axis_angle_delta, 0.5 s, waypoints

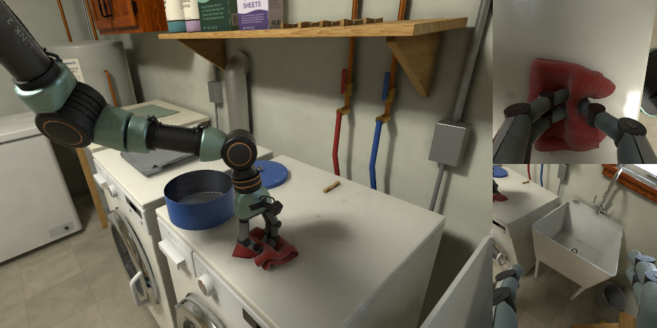R 640 -265 328, 44 72 -53, 89 -29 35, 126, tips 0 -75 146, 12 74 147, -12 74 147. L 422 411 34, 16 -8 -98, -69 -72 -5, 9, tips 0 11 144, 12 -14 147, -12 -16 146. Camera 466 -114 492, -11 90 -43, 99 10 -6

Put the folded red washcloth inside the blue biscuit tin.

right position: 0.0 0.0 0.0; rotation: -0.01 -0.99 0.14 0.1
left position: -2.6 2.7 11.5; rotation: 0.28 0.24 0.93 33.5; gripper: 0.0; thumb: 0.0 -1.2 -0.6; index: 0.0 1.3 -0.5; middle: 0.0 0.9 -0.3
